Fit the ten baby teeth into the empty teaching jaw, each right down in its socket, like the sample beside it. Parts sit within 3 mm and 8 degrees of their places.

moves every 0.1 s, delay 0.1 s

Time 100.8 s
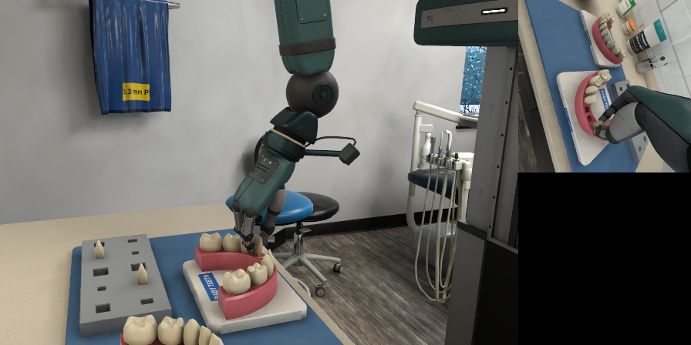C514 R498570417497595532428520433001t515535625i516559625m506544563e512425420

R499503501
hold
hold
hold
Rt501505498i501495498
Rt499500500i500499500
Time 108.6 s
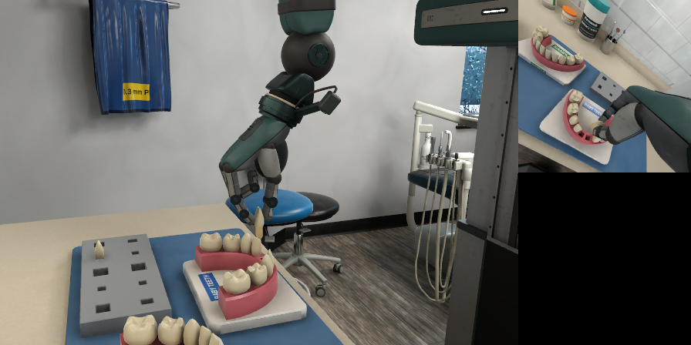C514 R499556410518598498404517479001t515535624i516558625m507544563e517412422

R505503500500501499500
R501501500
hold
hold
Rt502512496i501490497m500501499
hold
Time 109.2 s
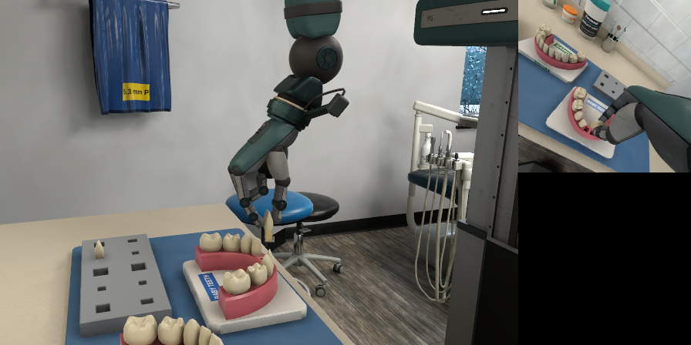C514 R501557411519598497404518480002t515535624i516558625m507544563e517413421

hold
hold
hold
R501503500500500501500t501510497i502488496
R501507501
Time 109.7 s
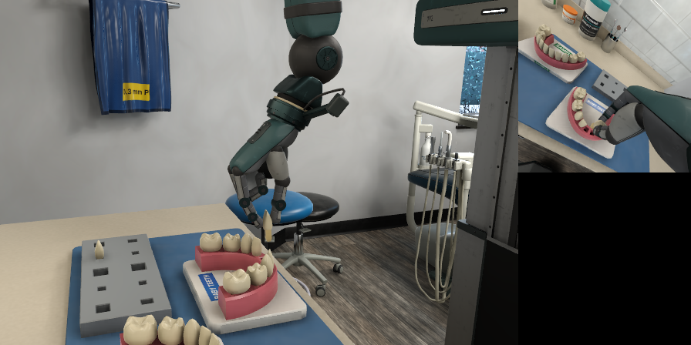C514 R501558411519598497404518480001t516536624i516559626m507545563e517413421

R501512501500500501500
R500515501
R500514500
R500512500
R501510500
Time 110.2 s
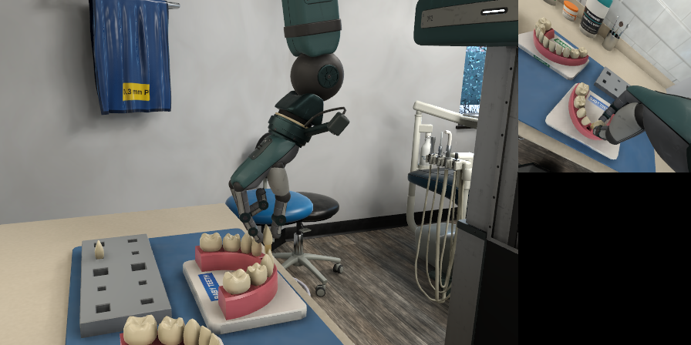C514 R501564411518598497403517480002t515536624i516559626m507545563e515419420

R500508500
R500506500
R500505500
hold
hold
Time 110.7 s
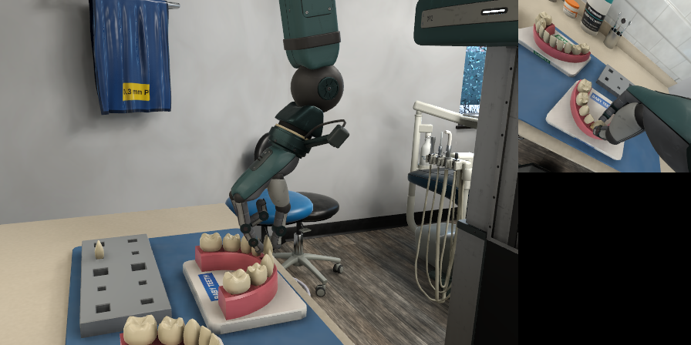C514 R501567411518598497403517480002t515536624i516559626m507545563e513423420

hold
R500502500
R500503499
R501504499
R501504499
R500504500
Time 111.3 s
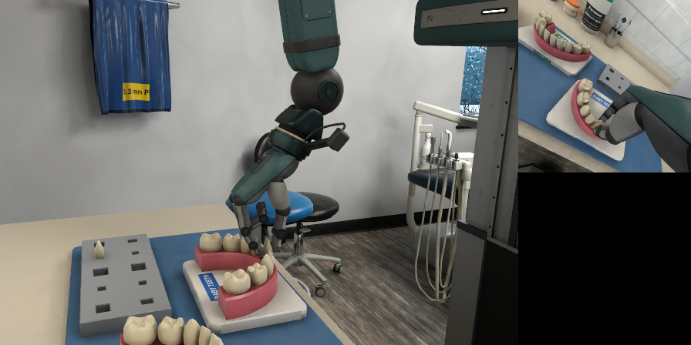C514 R501569410518598497403517480002t515536624i516559626m507545563e513424419

R500504500500500500500
R500504499
R501503498
R501502499
hold
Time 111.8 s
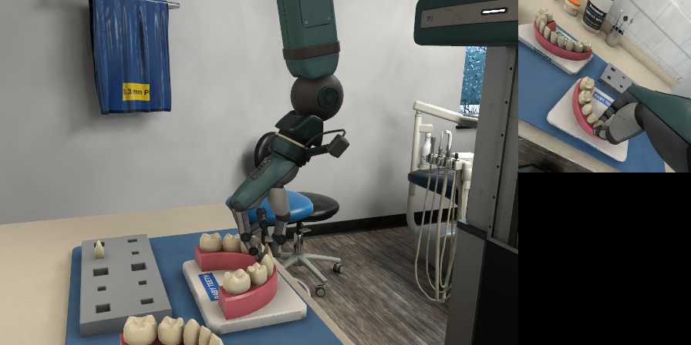C514 R501571410518598497403517480002t515536624i516559626m507545563e512426419

R500500500
hold
Rt500508498i501491497
Rt500503499i500497499
Rt500499500i500501500
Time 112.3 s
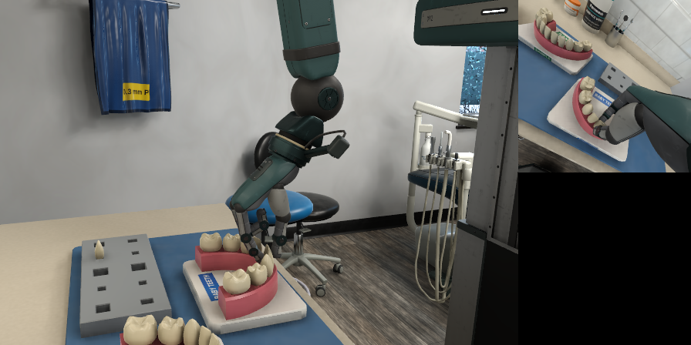C514 R502571410518598497403517480002t515535624i516559626m507545563e512427419

Rt500497500i499503500
Rt500495500i499505500
Ri500504500
Ri500502500m500500502
Rm500499507
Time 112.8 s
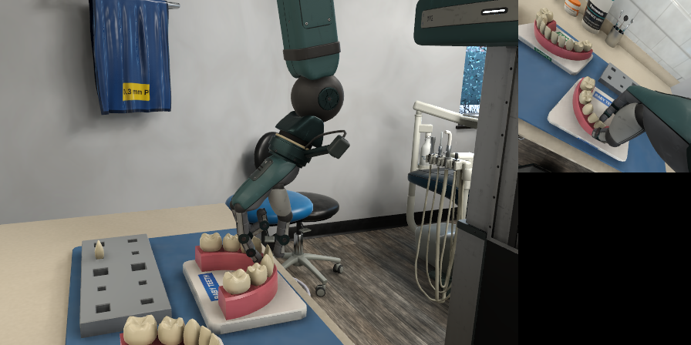C514 R502571410518598497403517480009t515531624i515564626m507545563e512426419

Rm500499505
R500498500m500499507
R500496500m500500505
R499490500m499500505
R496485501
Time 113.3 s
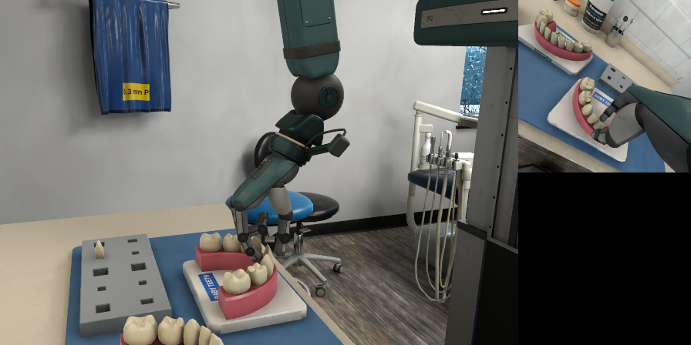C514 R502570410518598497403517480010t515530624i515565626m507543571e513426419

R483483504502499501500
R469486508503498501500m500500501
R458491510504497501500
R453495511505497501500
R452498512505497501500
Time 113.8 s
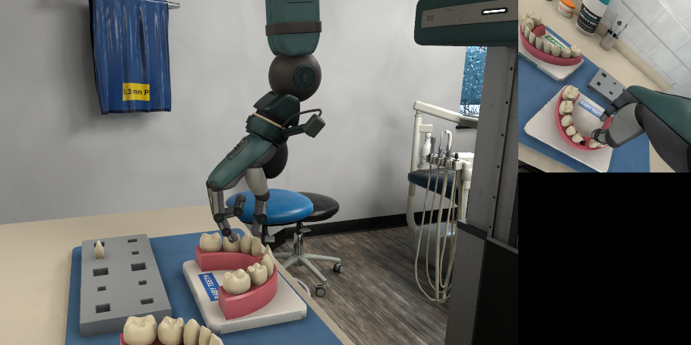C514 R490563413516599501404516478010t515530624i515565626m506543574e514419424

R452499513504497501500
R451500513504497502500
R451501512504497502500
R451503512504497501500
R452503512504497501500
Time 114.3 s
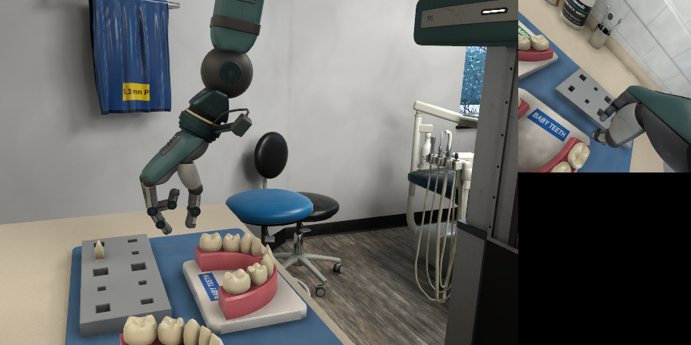C514 R465563419515599509405516474010t515530624i515565626m506543574e511422430

R452505513503497501500
R453506512503497501500
R458507511503497501500
R464507509503497501500
R475507506502498501500
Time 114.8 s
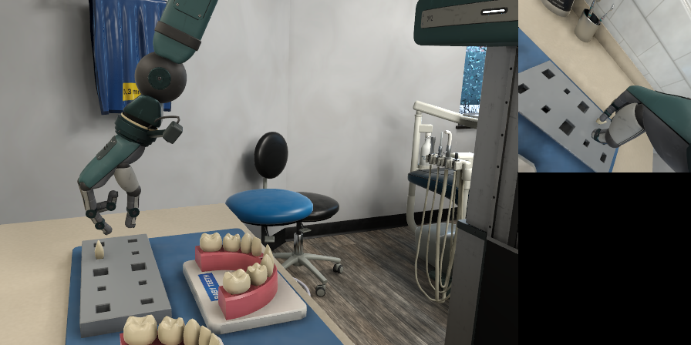C514 R441566425514598516406518470010t515530624i515565626m506543574e507434435

R485506504501498501500
R494504502
R498502501
hold
hold
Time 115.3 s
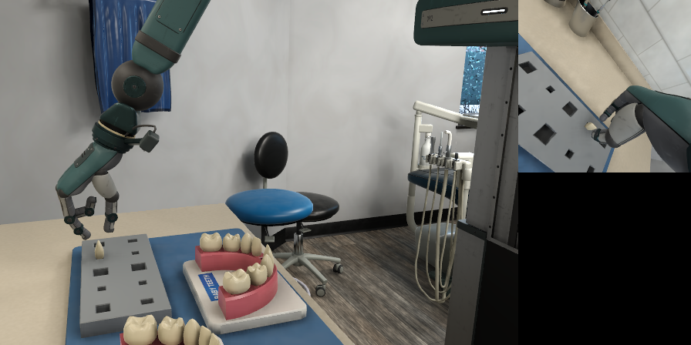C514 R434568427512598518407518468010t515530624i515565626m506543574e506441436

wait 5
R501504500
R501509500
R500514500500500500500
R500516500
R500513500
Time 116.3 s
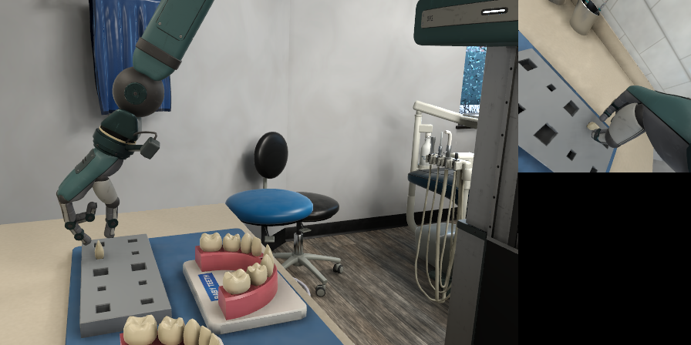C514 R434572427512598518407518468010t515530624i515565626m506543574e505444436

R501510500
R500506500
R500504500
hold
hold
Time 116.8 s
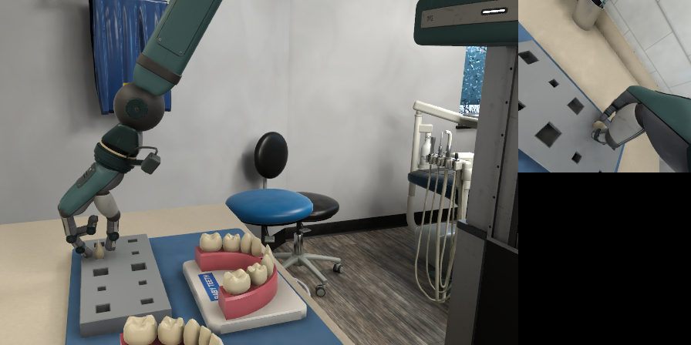C514 R434576427512598518407518468010t515530624i515565626m506543574e505449436

hold
Rt500505500i500494500
hold
Rt500505500i501493500
R500500501t500505500i501495500
Rt500503499i501495498
Rt501507497i501491496m500500497
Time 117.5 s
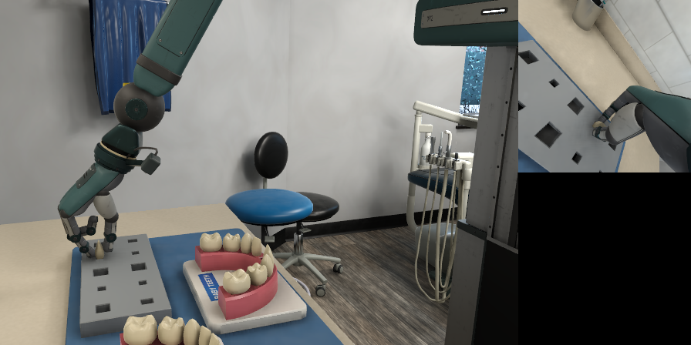C514 R434576427512598518407518468003t515534625i516559627m506543574e505449436

Rt501511496i502489496
Rm500500497
Rm500500497
Rm500500497
Rm500500497
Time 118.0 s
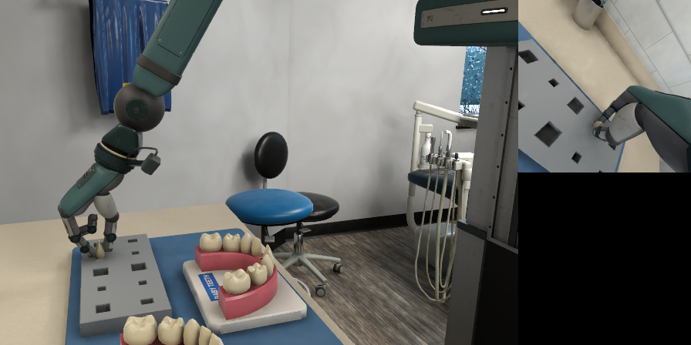C514 R434577427512598518407518468002t515534624i517558626m506544571e505449436

hold
R500499500m500500497
R500498500
R500495500m500500497
R500491500
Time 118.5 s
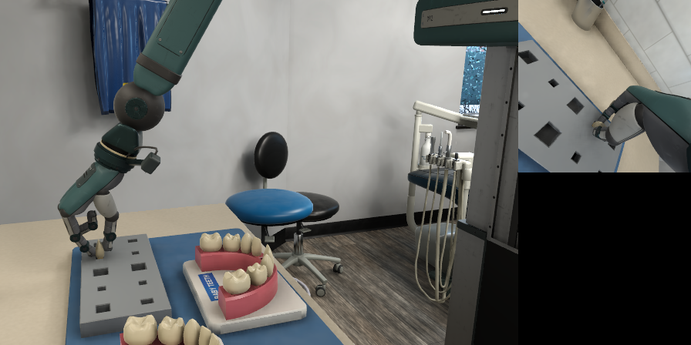C514 R434576427512598518407518468002t515534624i517558626m506544566e505448436

R504485499t502510497m500501497
R510478498500499500500
R522475496
R536477493500498500500
R546481490500497499500
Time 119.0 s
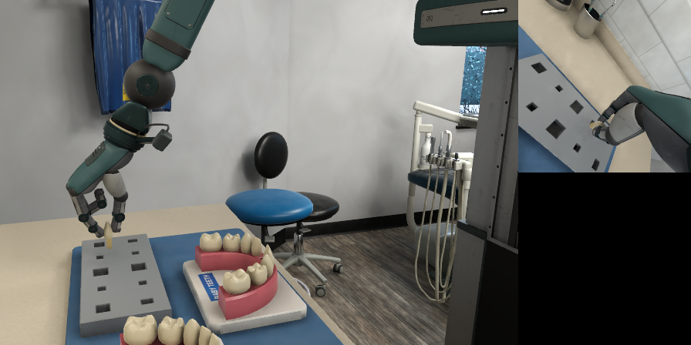C514 R440567426512598518407517467002t516534624i517558626m506545563e506437436

R550484489500496499500
R551487490500497499500
R552488490500497499500
R552490489499497499500
R551491489499497499500
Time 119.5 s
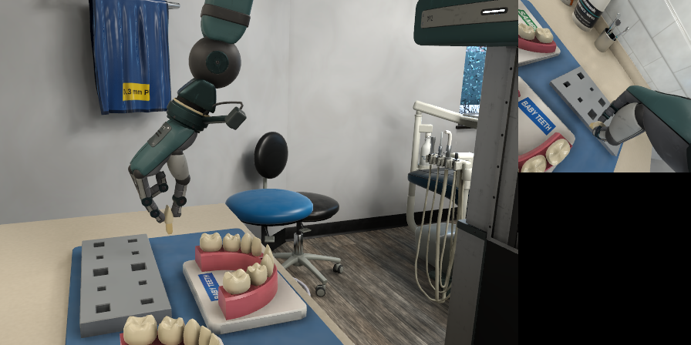C514 R466559421511598518409517461002t516534624i517558626m506545563e512420431

R552493489499497499500
R552494489499497499500
R549496490499497499500
R543499491499497499500
R534503493499497499500
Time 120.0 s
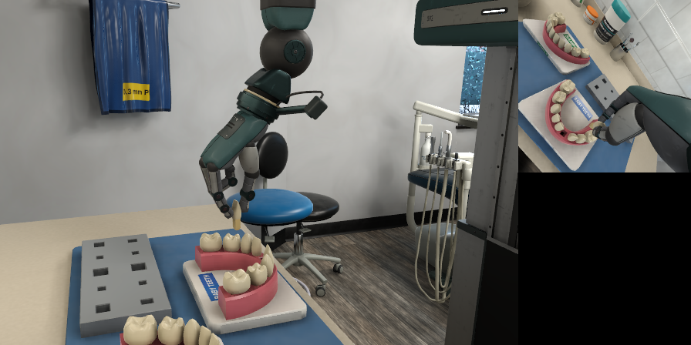C514 R492555416510598517412517456002t516534624i517558626m506545563e517411425

R522505494
R511505497
R505504498
R501501499
hold
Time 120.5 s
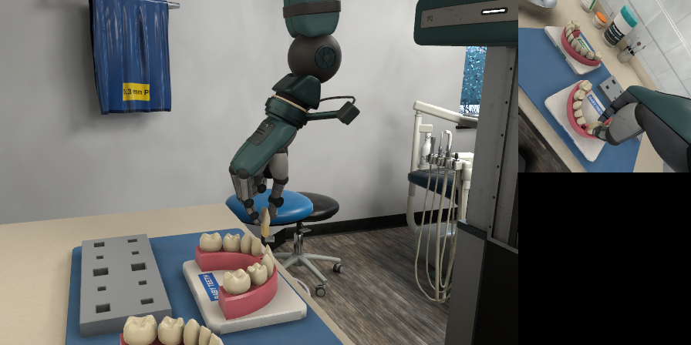C514 R500558414510598517413517454002t516534624i517558626m506545563e517412422

hold
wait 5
R500504501500499501500
R499508501
R499513501
R500515500
